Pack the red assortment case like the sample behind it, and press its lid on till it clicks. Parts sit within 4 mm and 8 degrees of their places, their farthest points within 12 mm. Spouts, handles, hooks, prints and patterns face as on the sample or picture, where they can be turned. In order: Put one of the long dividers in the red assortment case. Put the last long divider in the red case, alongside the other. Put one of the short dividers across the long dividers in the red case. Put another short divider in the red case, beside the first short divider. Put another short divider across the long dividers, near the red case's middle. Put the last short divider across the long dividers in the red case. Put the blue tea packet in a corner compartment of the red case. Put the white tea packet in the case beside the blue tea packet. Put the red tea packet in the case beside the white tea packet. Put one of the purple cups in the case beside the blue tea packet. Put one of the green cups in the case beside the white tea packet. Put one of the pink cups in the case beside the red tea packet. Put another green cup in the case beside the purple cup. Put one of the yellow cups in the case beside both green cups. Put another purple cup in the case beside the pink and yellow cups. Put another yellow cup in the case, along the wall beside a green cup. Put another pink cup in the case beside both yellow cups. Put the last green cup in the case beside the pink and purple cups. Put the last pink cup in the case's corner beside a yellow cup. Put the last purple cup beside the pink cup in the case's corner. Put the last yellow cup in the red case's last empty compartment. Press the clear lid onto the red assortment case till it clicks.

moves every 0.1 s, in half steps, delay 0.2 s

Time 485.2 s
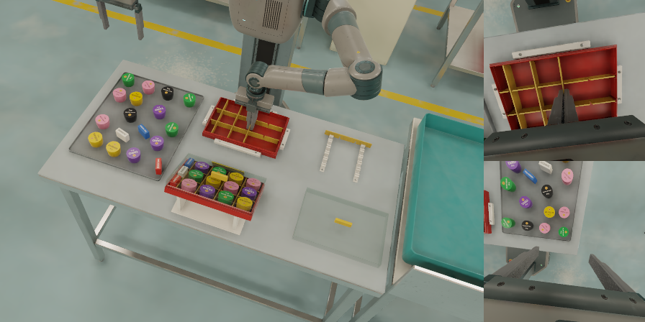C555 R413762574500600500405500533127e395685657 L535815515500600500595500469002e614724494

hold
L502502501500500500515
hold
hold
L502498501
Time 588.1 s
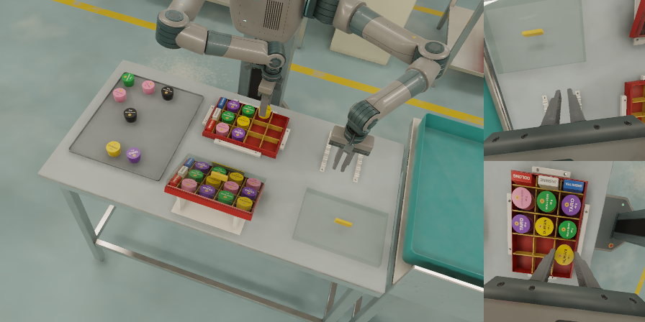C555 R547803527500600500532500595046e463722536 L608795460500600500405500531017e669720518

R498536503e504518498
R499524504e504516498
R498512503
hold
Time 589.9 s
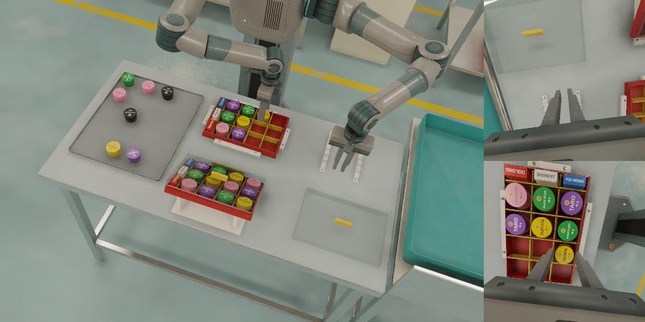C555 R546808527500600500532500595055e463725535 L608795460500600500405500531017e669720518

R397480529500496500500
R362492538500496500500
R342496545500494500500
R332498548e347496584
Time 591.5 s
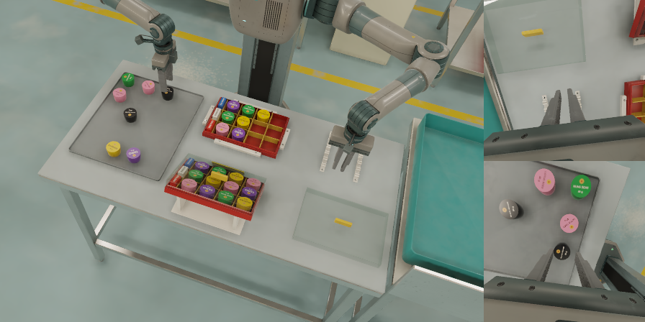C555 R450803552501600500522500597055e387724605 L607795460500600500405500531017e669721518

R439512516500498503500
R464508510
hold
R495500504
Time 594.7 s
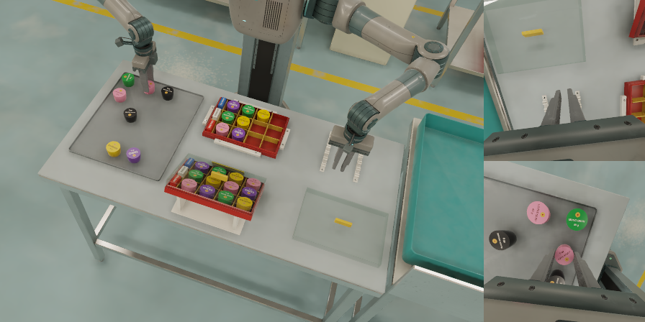C555 R434810556500600500520500598046e382730623 L607795460500600500405500531017e669721518

R516430489500516500500
R542414472500538500500
R572408449500560500500
R605426429500580500500
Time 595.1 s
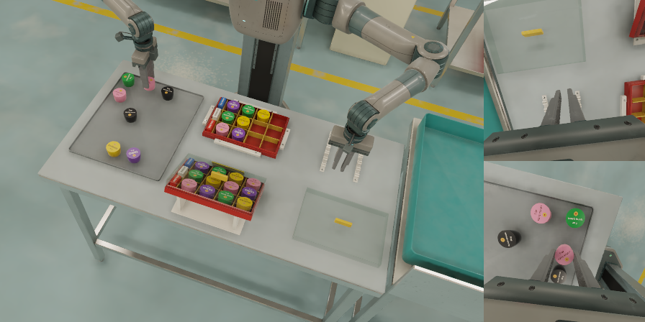C555 R435803555500600500526500597045e383727622 L607795460500600500405500531017e669721518

R630446413500592500500e558446343
R646470408500600500500e577452327
R653484409500602500500e590458330
R657496417498604499500e604466338
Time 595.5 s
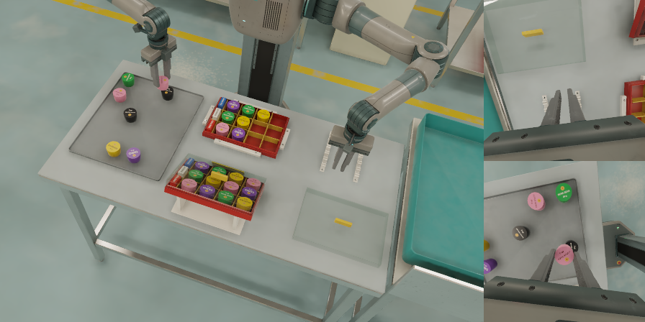C555 R452791543500600500566500575045e388719604 L607795460500600500405500531017e669721518

R659498421498602499500e613472350
R663500429498602499500e623474360
R666500436498602499500
R670500446498604499500
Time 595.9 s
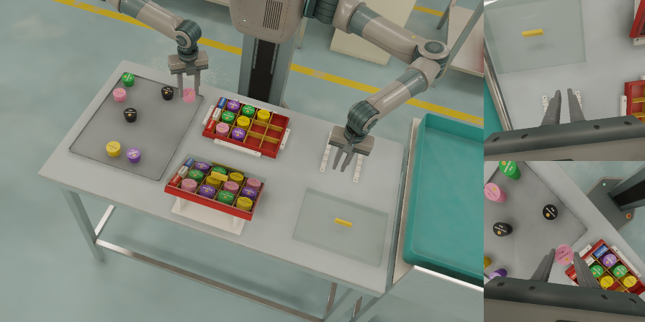C555 R479790528500600501597500525045e405711576 L607795460500600500405500531017e669720518

R672500453498604499500
R672508460498604499500
R667516467498602499500e653488419
R654530474498596499500
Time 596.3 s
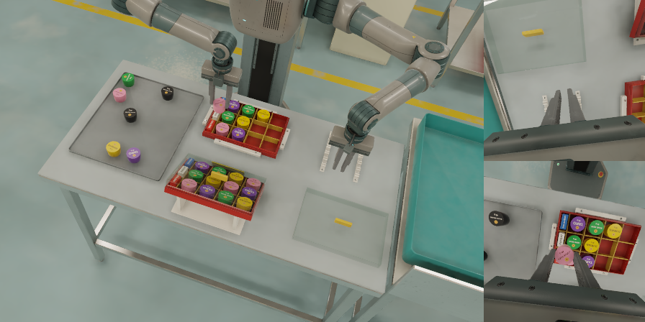C555 R508790518500600501594501465045e429707554 L608795460500600500405500531017e669720518

R636540481498588499500
R607546486498570499500
R576544490498550499500
R546536495498528499500
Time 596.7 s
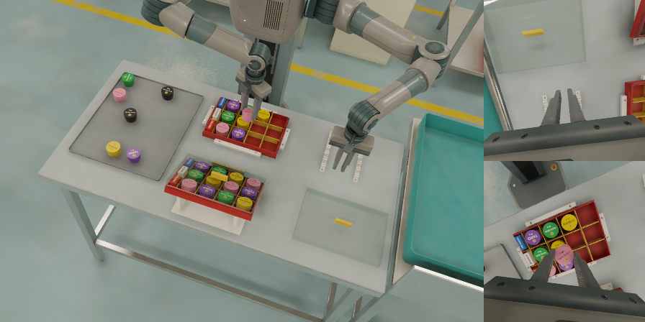C555 R534795513500600501562501421045e454706542 L608795460500600500405500531017e669720518

R524526498
R510516500
R503508502
R500502503498500499500
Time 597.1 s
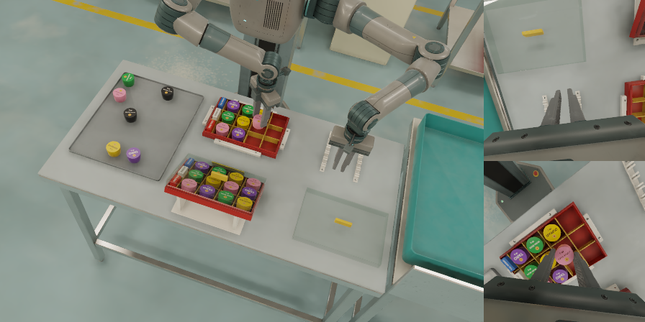C555 R542802512500600500548501412045e464709538 L608795460500600500405500531017e669720518

hold
hold
hold
hold
hold
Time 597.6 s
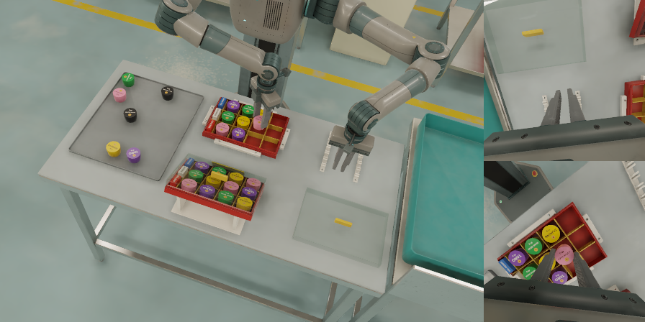C555 R542802512500600500548500412045e465710538 L608795460500600500405500531017e669720518

R496498502
hold
hold
R498498503
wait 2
R500506503
R500518503
R500534503
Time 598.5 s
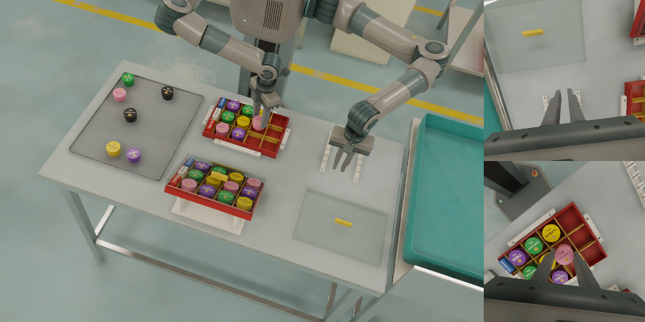C555 R542802512500600500548500412045e464710538 L608795460500600500405500531017e669720518

R500542503
R499536504
R499524504
hold
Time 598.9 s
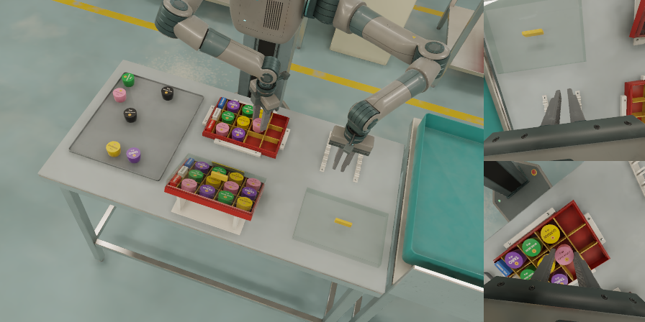C555 R542807512500600500548500412045e465713537 L608795460500600500405500531017e669720518

hold
R499500502
hold
hold
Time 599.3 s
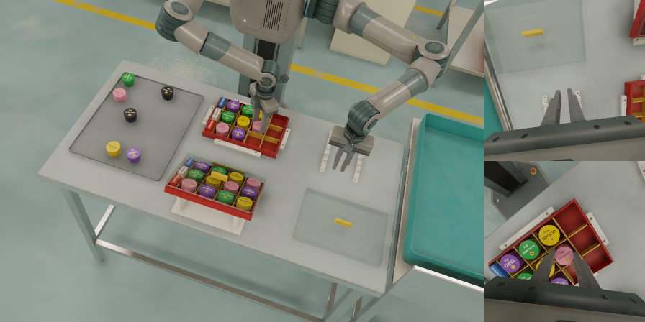C555 R542810512500600500548500412045e465715537 L608795460500600500405500531017e669720518

R499500502500500500510
hold
hold
hold
R499492504
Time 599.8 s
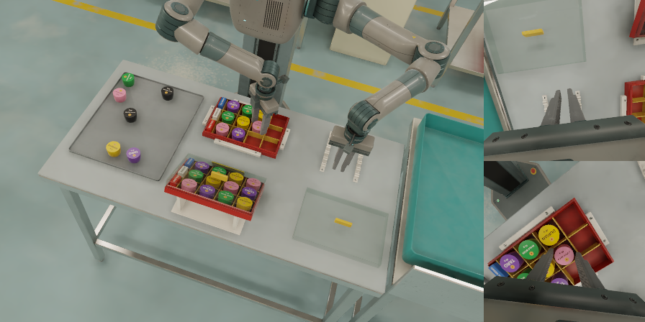C555 R542811512500600500548500412055e465715536 L608795460500600500405500531017e669720518

R499484504
R495470504
R488456506
R469454514
R438466528500498500500
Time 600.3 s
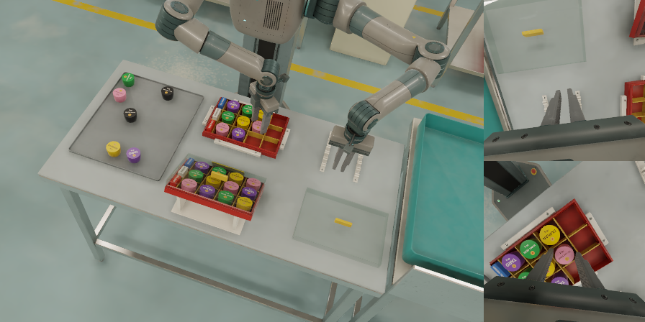C555 R542809512500600500548500412055e465714537 L608795460500600500405500531017e669720518

R401482543
R369492556500496500500
R347496564
R338498567500496500500e352486581
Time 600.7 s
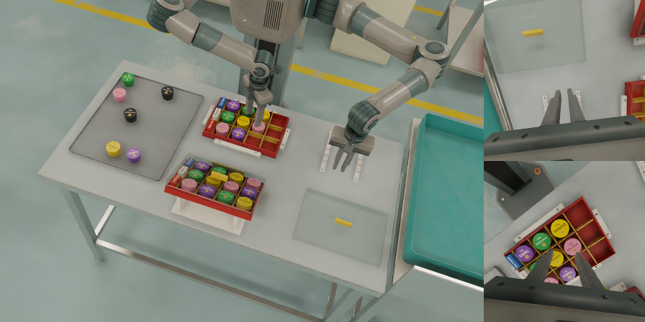C555 R533803516500600500548500412055e455709540 L608795460499600500405499531017e669720518

R335498570502496501500
R335498570502496501500
R335498570502496501500
R332498570502496501500
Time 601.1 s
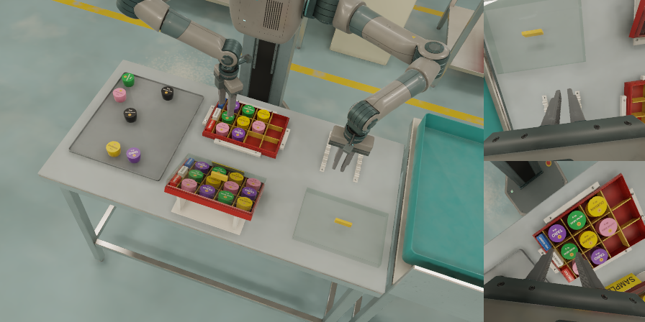C555 R507802526501600499550499414055e431707553 L607795460500600500405500531017e669720518

R334498572502496501500e374512641
R334500572502496501500e387514650
R335500570502496501500e397516660
R334500569500496503500
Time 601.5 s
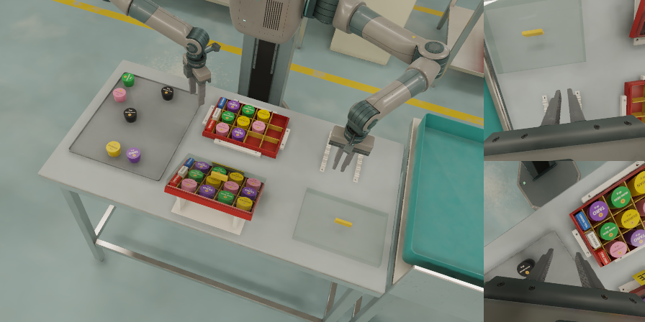C555 R479802538501600500552499415055e406709575 L607795460500600500405500531017e669720518

R335498570500496503500
R335498570500496503500
R339500568502496501500e450540671
R347500564502496501500e465540657
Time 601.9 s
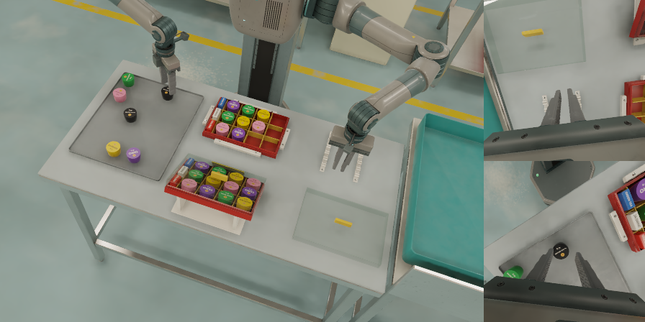C555 R451802549500600499554499416055e389713604 L607795460499600500405500531017e669720518

R363502556502496501500e478540634
R385508548500496503500e488538604
R412510536e494530574
R442512523e498518542
